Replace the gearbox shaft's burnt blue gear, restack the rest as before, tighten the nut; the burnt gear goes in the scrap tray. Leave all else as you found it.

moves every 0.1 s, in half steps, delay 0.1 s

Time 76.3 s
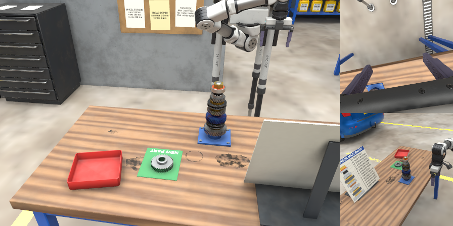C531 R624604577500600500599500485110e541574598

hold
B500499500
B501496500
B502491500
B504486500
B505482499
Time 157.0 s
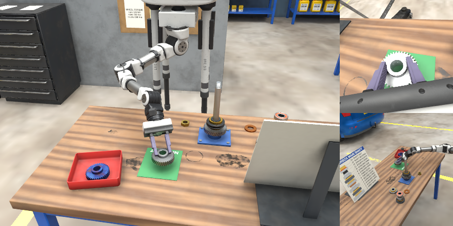C531 R492660449521558421403499474042e440634576

R553374541498494500500
R561382550498494500500
R565386552498494500500
R567388554498494498500e502432498
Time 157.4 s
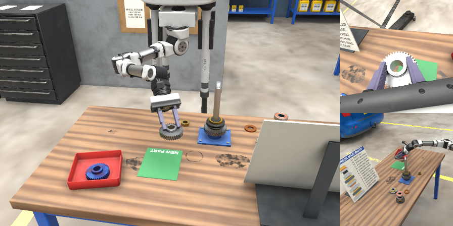C531 R502636458524558422404500471042e438622576

R569388556498494498500e506430496
R573392558500492500500
R580402562498492500500
R588420570498492500500
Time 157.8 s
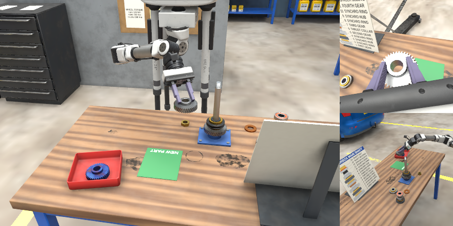C531 R516615469527558423406500466042e439608575

R596440576498492498500
R600458581498490498500
R594478574500490500500
R576490562500492500500
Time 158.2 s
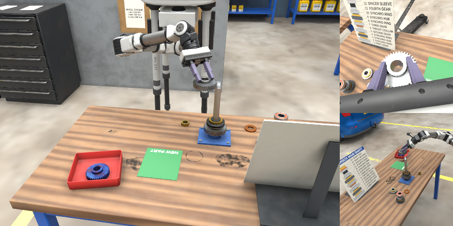C531 R535603484532558425408500461042e443599573

R551498541
R529502525
R512502510498498500500
hold
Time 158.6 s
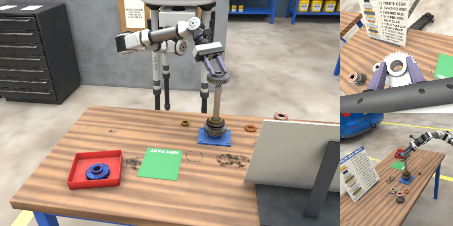C531 R547603493535558426410500457042e447596570

hold
hold
R500506502
R500518504
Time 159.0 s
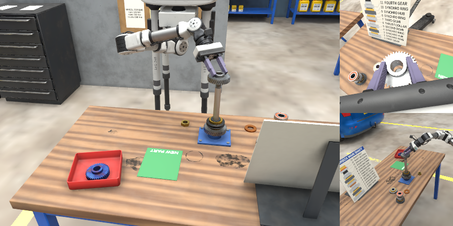C531 R547603494535558426410499457042e447596570

R500530504
R500534502
R500538502
R500542502
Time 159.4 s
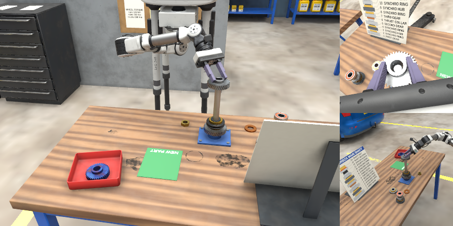C531 R547610494535558426410499457042e446599570

R500556504
R500574502
R500588502
R500592502
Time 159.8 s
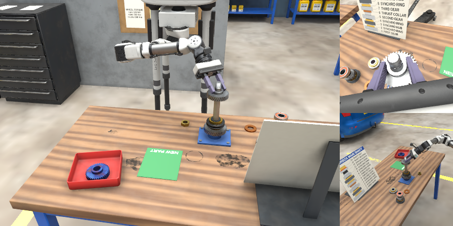C531 R547624494535558426410499457042e445606570

R500590504
R500582504
R500562504e496536504
R500540502e496522504
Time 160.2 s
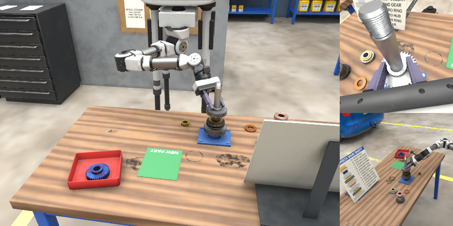C531 R547642494535558426410499457042e443618570

R500522502e496514504
R500514502e498510502
R500506502
hold
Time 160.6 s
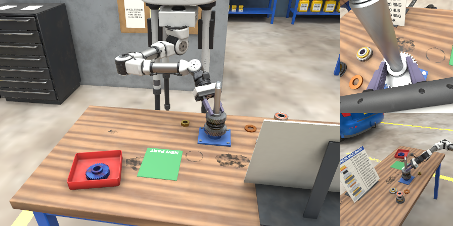C531 R547648494535557426410499457042e443622570

hold
R500500502500500500534
hold
hold
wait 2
